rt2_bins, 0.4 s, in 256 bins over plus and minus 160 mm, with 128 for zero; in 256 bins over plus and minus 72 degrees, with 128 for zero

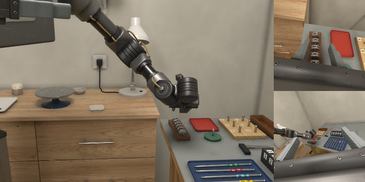R 420 -109 515, 31 95 -7, 94 -31 -11, 110. L 353 631 113, -39 69 -61, 88 48 0, 50. Camera 785 -427 513, -50 82 -28, 85 52 1

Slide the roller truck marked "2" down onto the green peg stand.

0 128 128 128 128 128 128 0 124 127 118 128 128 140 139
